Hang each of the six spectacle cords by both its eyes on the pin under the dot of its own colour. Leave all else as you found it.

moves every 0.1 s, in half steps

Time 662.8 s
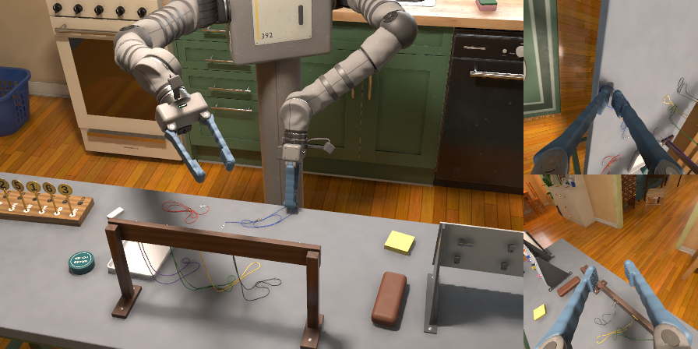C537 R467687506547547425415500447050e409677631 L504782592488588455478453414005e580682647

L508510529
L504522517
L501528507
L499526502
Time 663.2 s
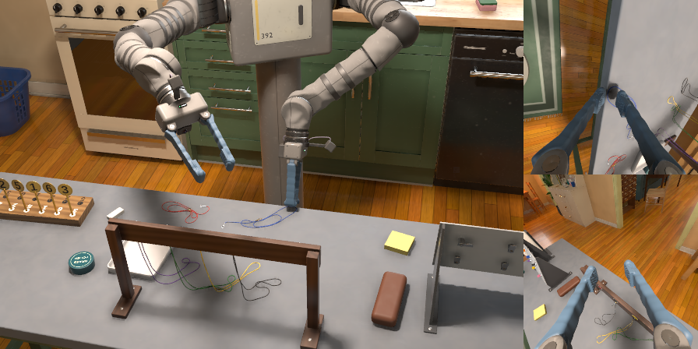C537 R467687506547547425415500447050e409677631 L506784596488588454478453415020e581683647

L500520500
L500514500
hold
hold
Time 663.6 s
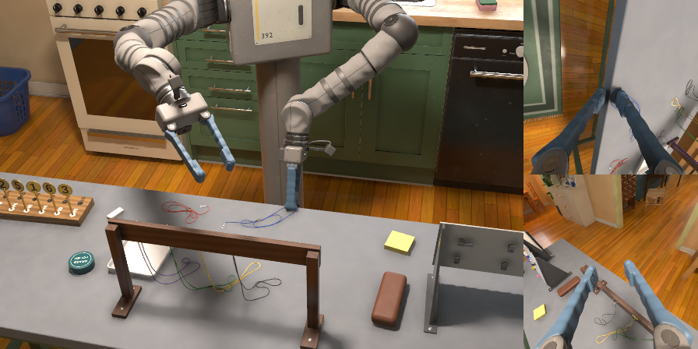C537 R467687506547547425415500447050e409677631 L506787596488588455478453414020e581685647

hold
L500500500500500500480
hold
hold
hold
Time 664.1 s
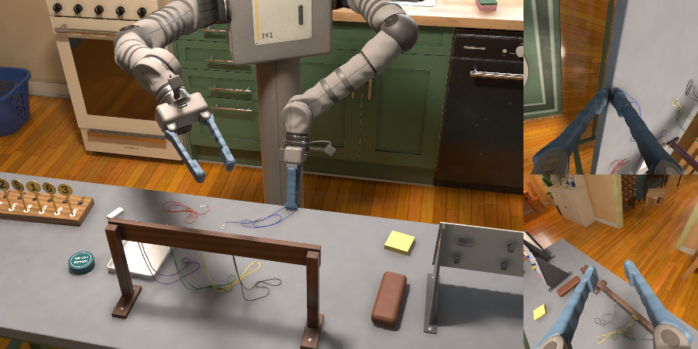C537 R467687506547547425415500447050e409677631 L506787596488588454478453415002e581685647

hold
hold
hold
hold
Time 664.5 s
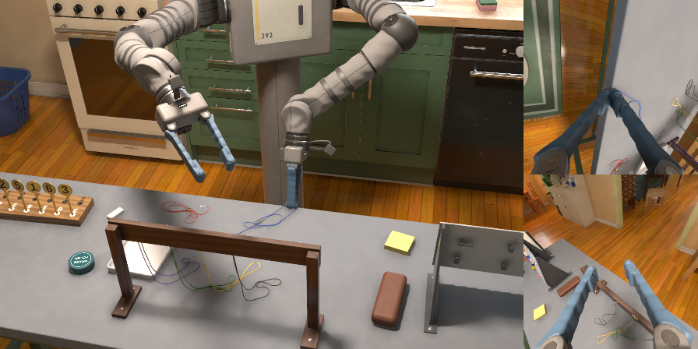C537 R467687506547547425415500447050e409677631 L506787596488588455478453414000e581685647

hold
hold
L500496500
L501490498
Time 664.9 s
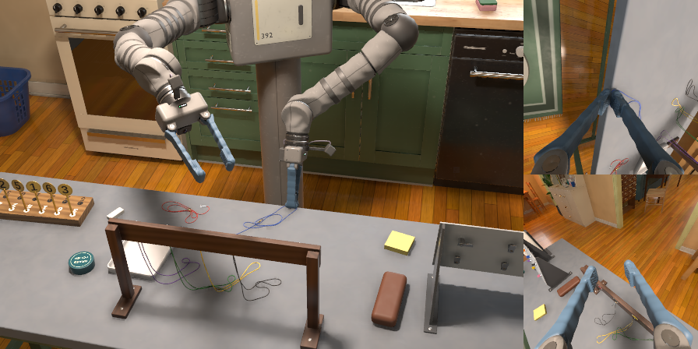C537 R467687506547547425415500447050e409677631 L506787596488588455478453414000e581685647

L499478493
L495466485
L490456461497502501500
L483448435495506502500
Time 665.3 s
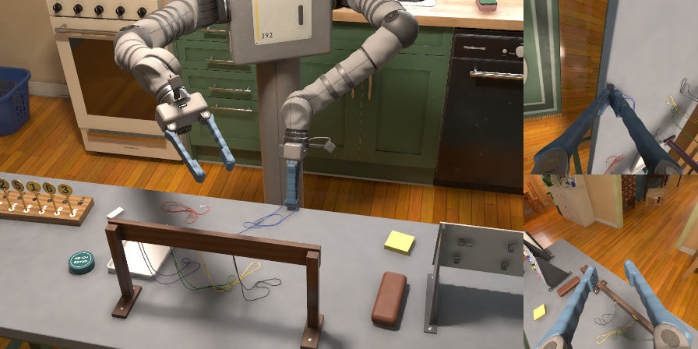C537 R467687506547547425415500447050e409677631 L505782594488588454478453415000e581682647

L477444408493508501500
L472440389492508503500
L470438379492508503500
L470436378490508504500
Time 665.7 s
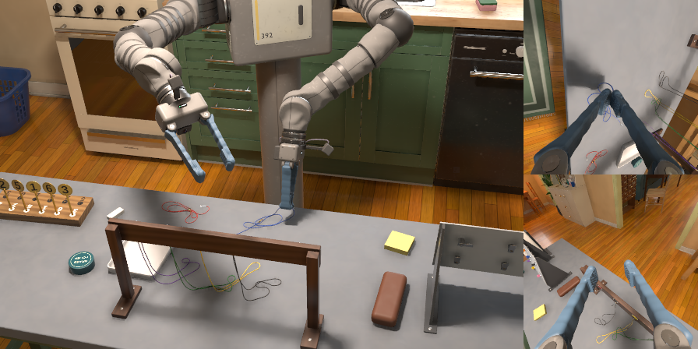C537 R467687506546547425415500447050e409677631 L501773577485586452475450417000e576681646

L471428386490510504500e458500496
L475416399488510504500
L479398420487512505500
L485382437485514505500
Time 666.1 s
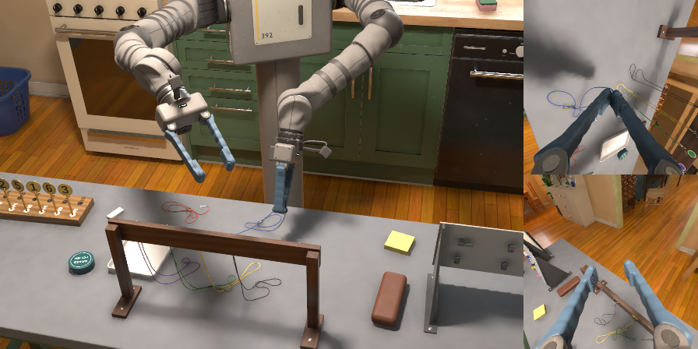C537 R467687506546547425415500447050e409676631 L497760560481583448471445422000e570680646

L490370451484514507500
L494366456484514507500e519454508
L506374464484516507500e530458510
L525384465484516508500e545464512
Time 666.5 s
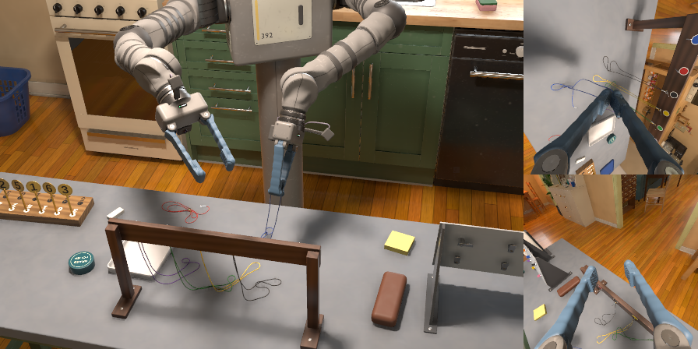C537 R467687506547547425415500447050e409677631 L495739553473578443467437429000e572674647

L559402468484516508500
L586416470485516509500
L608428473485516509500
L618436475485516509500
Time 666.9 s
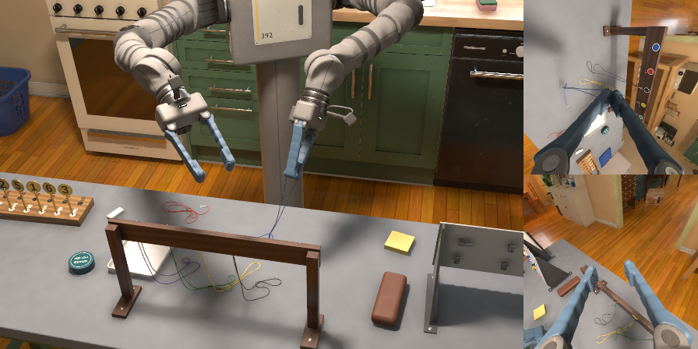C537 R467687506547547425415500447050e409677631 L507724548465572440464430438000e585671649

L625438475485516509500
L625440475485516509500
L625438474487516510500e580526531
L621440474487516510500e566526529
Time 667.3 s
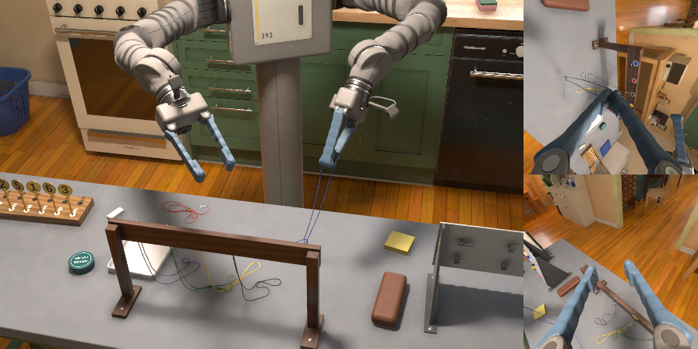C537 R467687506547547425415500447050e409677631 L527714544456565438463424447000e601675655

L606442479488514508500
L587450484491512507500
L557454489
L531462493497504503500
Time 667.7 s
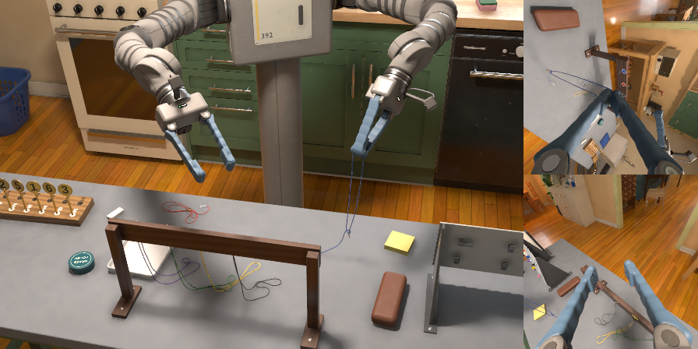C537 R467687506547547425415500447050e409677631 L541706541449560438462420453000e608678658

L514464497
L505466498
L503468499
L500468500
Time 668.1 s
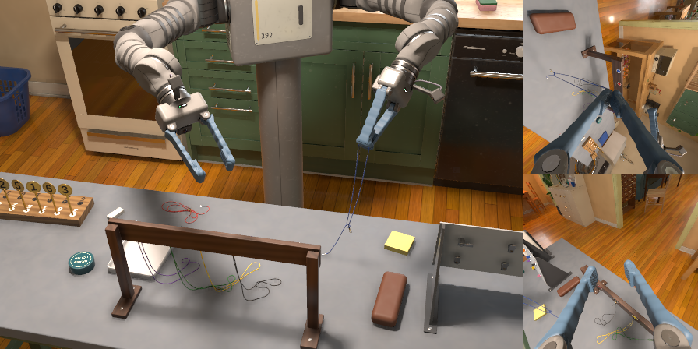C537 R467687506547547425415500447050e409677631 L544700541448559438462419455000e608677658

L500466500
L500466500
L498468499
L497468501
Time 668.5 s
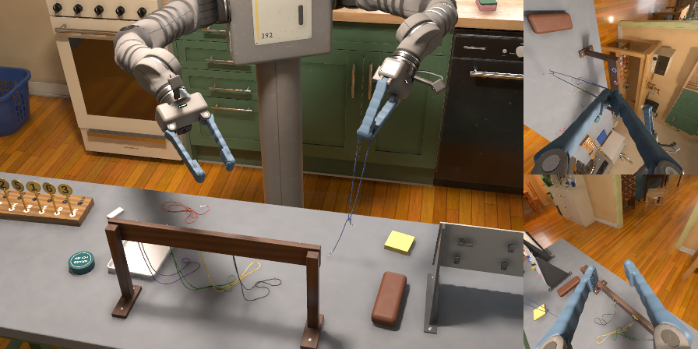C537 R467687506547547425415500447050e409677631 L544694541448559438463419455000e607674658

L500468500e494478500
L500466500e493476501
L500464500
R502502501 L500462500
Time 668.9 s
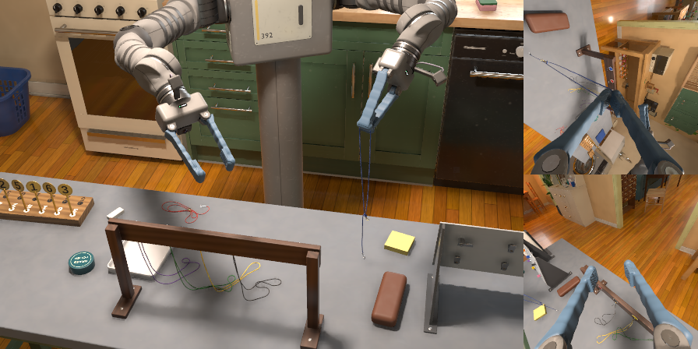C537 R467687506547547425415500447050e409677631 L544690541448559438463419455000e605671657

R510510506 L500450500
R523520514502500501500 L500438500
R545538527506500502500 L500426500
R566554540507500505500 L500418500
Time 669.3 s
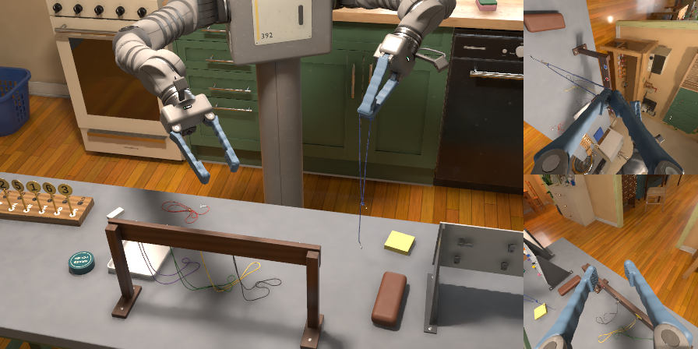C537 R470690507546548425415500447050e408677631 L544680541448559438462419455000e603666657

R583568551508500506500 L500416500
R589574558508500506500 L500420500
R592576560509498504500 L498436499
R594578560509498504500e513504495 L500452500e476468501
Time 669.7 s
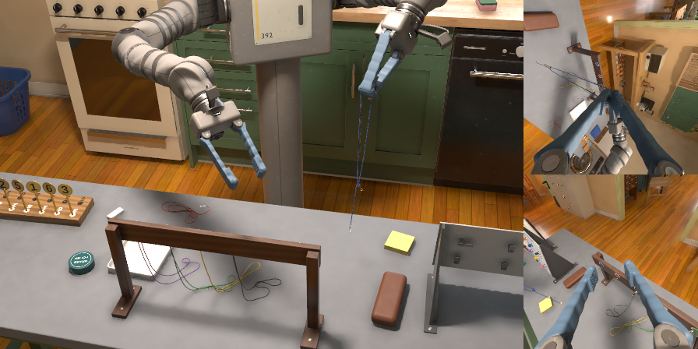C537 R482700515545552427415499448050e408679631 L544668541448559438463419455000e597660656

R596580561508498506500 L500474500
R596580561508500506500 L500486500
R596580561508500506500
R594580560510500506500
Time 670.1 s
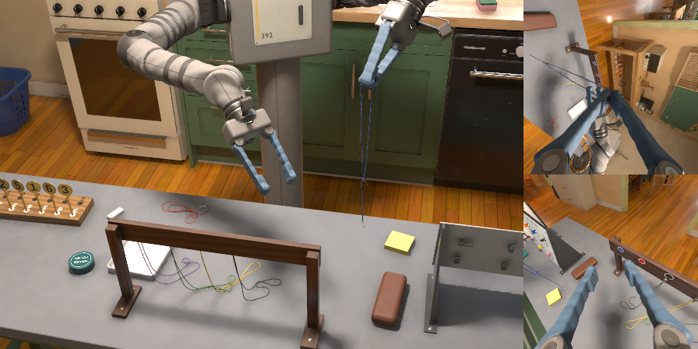C537 R498712525543556430415499447050e411680629 L544663541448559438462419455000e595657656

R596580561510500506500
R594578560510500506500
R594578560508500506500
R594580560509500504500e561520484
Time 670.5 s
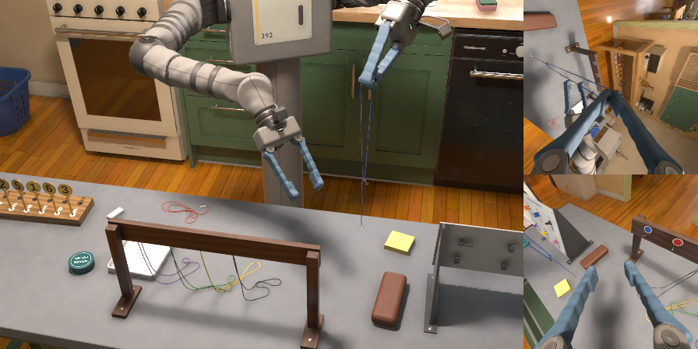C537 R513725534541562433415499447050e420683627 L544663541448559438462419455000e595657656

R594578560508500506500
R594578560508500506500
R592576560508498506500
R586572555508500506500
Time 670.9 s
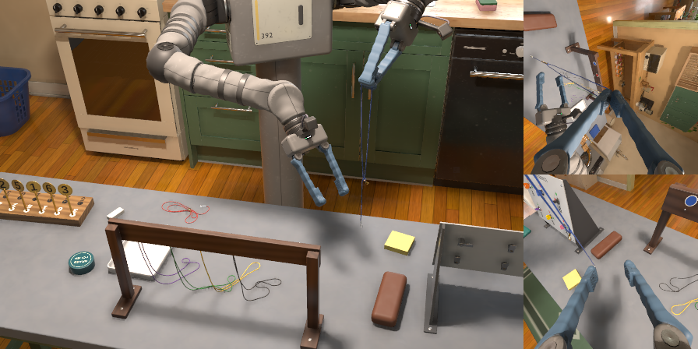C537 R530740545539567436415499447050e431687624 L544663541448559438462419455000e595657656

R571556544507500503500
R551544534506500502500
R529524518
R513512510
